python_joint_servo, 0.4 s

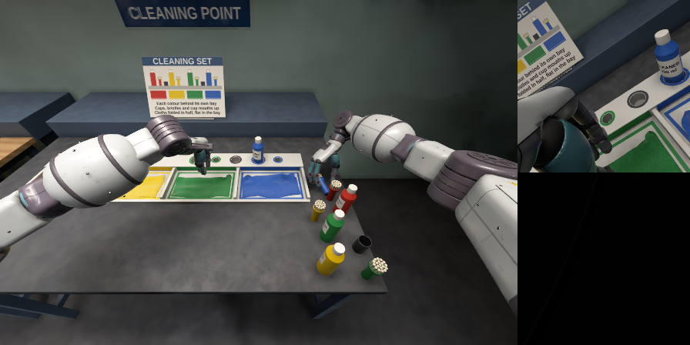R joints 94 34 -83 50 119 -101 -79, 725 -282 47, -47 -12 -87, -25 97 0, 51, tips 22 22 153, 30 93 155, 6 94 154. L joints 75 52 -56 115 39 -79 55, 718 210 135, 0 0 -100, -100 0 0, 19, tips 21 -38 154, 30 -78 155, 6 -78 155. Torso joints 472. Base. Head 0 46. Camera 201 0 635, 70 0 -72, 0 -100 0
right.servo_j([1.644, 0.595, -1.454, 0.877, 2.081, -1.762, -1.377])
right.gripper.move(0.051)
right.move_thumb(0.022, 0.022, 0.153)
right.move_index(0.030, 0.093, 0.155)
right.move_middle(0.006, 0.094, 0.154)
left.servo_j([1.301, 0.902, -0.983, 2.013, 0.686, -1.374, 0.964])
left.gripper.move(0.019)
left.move_thumb(0.021, -0.038, 0.154)
left.move_index(0.030, -0.078, 0.155)
left.move_middle(0.006, -0.078, 0.155)
torso.move(0.472)
base.move(0.000, 0.000, 0.000)
head.move(-0.001, 0.799)

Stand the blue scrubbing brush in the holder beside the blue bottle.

right.servo_j([1.630, 0.587, -1.452, 0.861, 2.072, -1.756, -1.392])
right.move_thumb(0.022, 0.023, 0.153)
right.move_index(0.030, 0.093, 0.154)
right.move_middle(0.005, 0.094, 0.154)
head.move(0.001, 0.799)
